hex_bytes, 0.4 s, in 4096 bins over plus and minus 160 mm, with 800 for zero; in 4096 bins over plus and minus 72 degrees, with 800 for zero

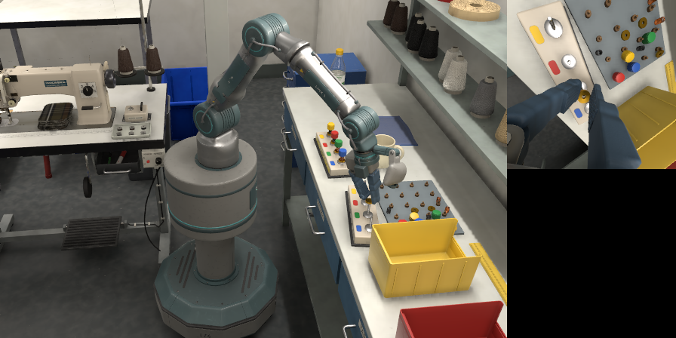R 350 925 1216, 26 96 -5, 72 -23 -65, 18. Camera 1025, 0 56 83, 100 0 0

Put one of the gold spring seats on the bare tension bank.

7EA7F981780C8057F8D77
